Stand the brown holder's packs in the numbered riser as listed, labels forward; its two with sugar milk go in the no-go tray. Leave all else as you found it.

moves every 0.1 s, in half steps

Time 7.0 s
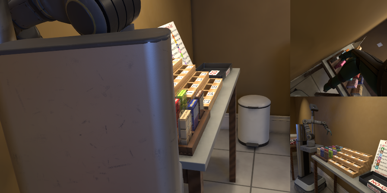C519 R429555445500600500510500599080t513490603i518589604m503590605e486505364

R501500502
R501494502
R501482502e500482500
R502464501e500464500
R504448501e500450500
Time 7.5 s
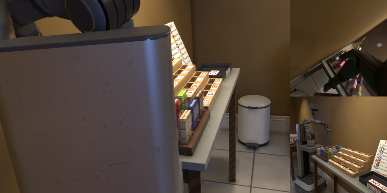C519 R429552445500600500510500599080t513490603i518589604m503590605e486502364

R504438501e500448500
R501440502e500448500
R501444502e500448500
R501450502e500448500
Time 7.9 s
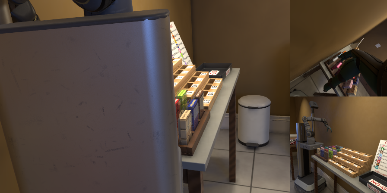C519 R429541445500600500510500599080t513490603i518589604m503590605e486493364

R501456502e500448500
R501470502e500458500
hold
hold
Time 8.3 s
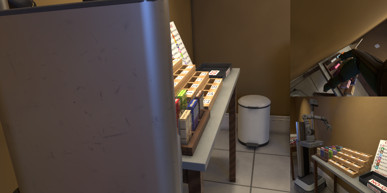C519 R429535445500600500510500599080t513490603i518589604m503590605e486485364

hold
hold
hold
B500498502
B498492508
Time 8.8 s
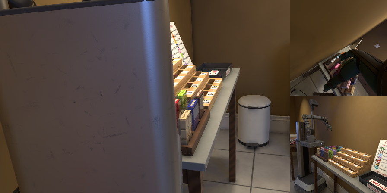C519 R429535445500600500510500600080t513490603i518589604m503590605e486485364

B496482517
B495472526
B494463534
B493455541
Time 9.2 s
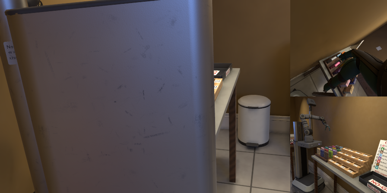C519 R435535438500600500503500600080t513490603i518589604m503590605e498485361

B492448548
B491442554
B491437559
B491434562
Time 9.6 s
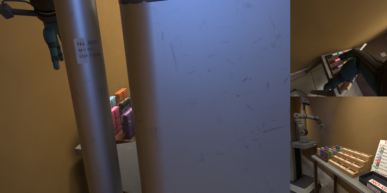C519 R450535424500600500487500599080t513490603i518589604m503590605e525485358

B490432564
B490431564
B490432564
B491434562
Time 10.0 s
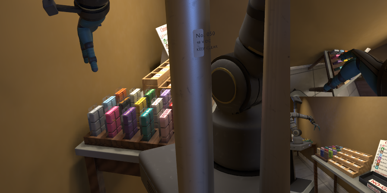C519 R472535410500600500468500595080t513490603i518589604m503590605e557485360

R501500504 B491437559
B491442554
B492448549
B493455542
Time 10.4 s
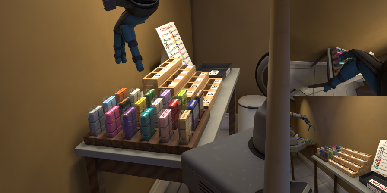C519 R492535402500600500453500588080t513490603i518589604m503590605e584485366

B494463534
B495472526
B497482518
B498491509
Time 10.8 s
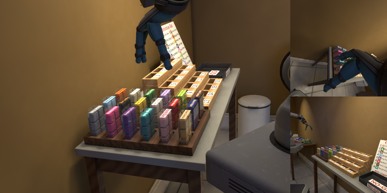C519 R503535400500600500446500584080t513490603i518589604m503590605e597485371

B501495505
B504491509
B508482517
B513473526
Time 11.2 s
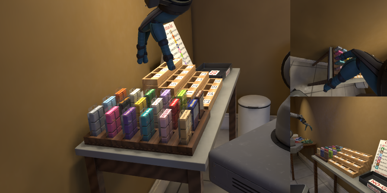C519 R504535400500600500443500582080t513490603i518589604m503590605e600485375

B517465534
B520458542
B523452548
B527447553
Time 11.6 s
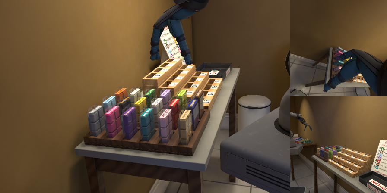C519 R512535407500600500434500575080t513490603i518589604m503590605e610485394

B529442557
B530439560
B531438561
B532438562
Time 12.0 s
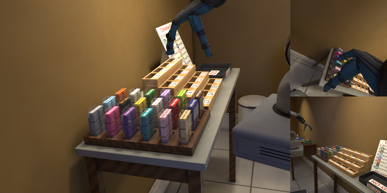C519 R523535419500600500422500562080t513490603i518589604m503590605e622485423

B531439561
B530441559
B528444556
B526448552
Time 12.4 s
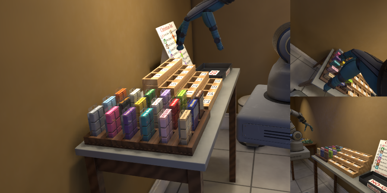C519 R531535432500600500412500547080t513490603i518589604m503590605e627485453

B523454546
R498500499 B520460540
B516467533
B511475525
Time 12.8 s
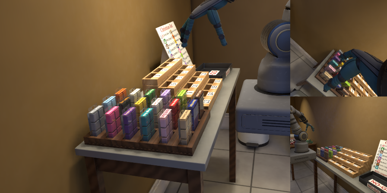C519 R535535442500600500407500536080t513490603i518589604m503590605e628485475

B507484516
B503493507
hold
hold
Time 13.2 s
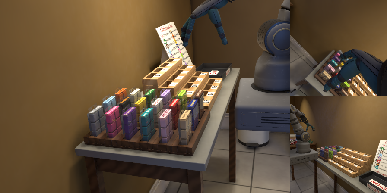C519 R536535444500600500406500533080t513490603i518589604m503590605e628485480

hold
hold
hold
hold
R497502505503496497500
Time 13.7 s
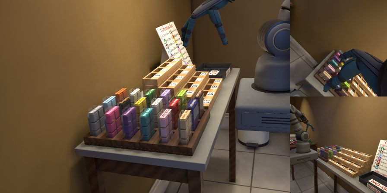C519 R536535444500600500406500533080t513490603i518589604m503590605e628485480

R495506509509490490500
R493510512517482484500e476490496
R492514516520476478500e469488492
R489516520526470474500e461486492
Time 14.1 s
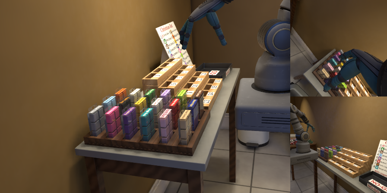C519 R535537446508599509403505525080t513490603i518589604m503590605e624484479

R488518524528462466500e449484497
R485520531529454460500e440482499
R482520535531446454500e431484502
R481520540530440450500e424484505
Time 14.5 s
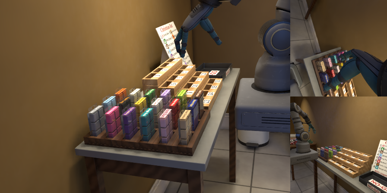C519 R534540451525592532403526501080t513490603i518589604m503590605e614480479

R477522546527432445500e417488509
R474520551520426441500e413492516
R471520556515420438500e409496523
R468520560507416436500
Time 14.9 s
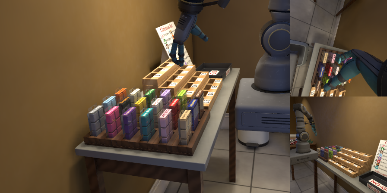C519 R529543460534574558427559467080t513490603i518589604m503590605e599479481

R464522565499412435500
R463524569490410437500e407516546
R461528570483408440500
R461530570474408443500
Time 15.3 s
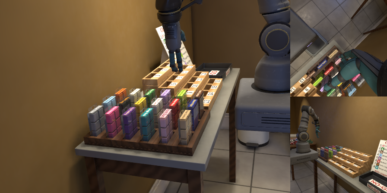C519 R523547472525564572482577438080t513490603i518589604m503590605e582481489

R461532570464410447500
R463536569457414453500e431540566
R466538567451418458500
R470540565447422465500
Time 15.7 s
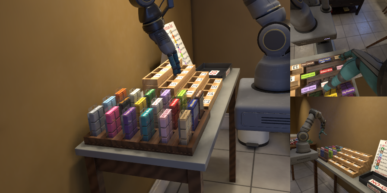C519 R515554484508577564541555428080t513490603i518589604m503590605e569488500

R473542561446428471500
R479542555446434477500
R483540549447442482500
R488536544448450486500
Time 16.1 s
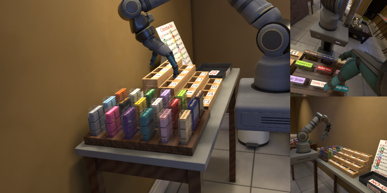C519 R511562493501593536577522440080t513490603i518589604m503590605e561497511

R492532539453456492500
R496526532458464495500
R497522526466470497500
R499518520471478499500
